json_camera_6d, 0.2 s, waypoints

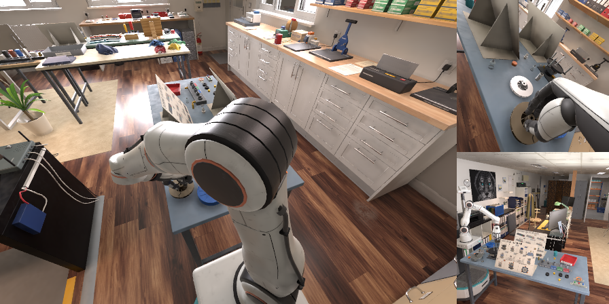R -209 136 755, 1 70 71, 60 -57 55, 10, tips 21 51 176, 33 80 177, 8 85 178, -14 61 79, -31 59 72. Base. Head -22 45. Camera 689, 0 -71 -71
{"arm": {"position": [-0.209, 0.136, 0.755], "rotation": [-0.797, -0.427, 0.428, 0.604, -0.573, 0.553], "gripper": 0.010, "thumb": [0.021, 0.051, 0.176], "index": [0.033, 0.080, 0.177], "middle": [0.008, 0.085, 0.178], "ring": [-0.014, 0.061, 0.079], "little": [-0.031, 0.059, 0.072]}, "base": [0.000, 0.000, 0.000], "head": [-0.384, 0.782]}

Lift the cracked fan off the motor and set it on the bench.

{"arm": {"position": [-0.214, 0.154, 0.766], "rotation": [-0.798, -0.426, 0.427, 0.603, -0.564, 0.564], "gripper": 0.000, "thumb": [0.022, 0.069, 0.170], "index": [0.032, 0.073, 0.175], "middle": [0.008, 0.074, 0.173], "ring": [-0.014, 0.062, 0.079], "little": [-0.031, 0.059, 0.072]}, "base": [0.000, 0.000, 0.000], "head": [-0.384, 0.782]}
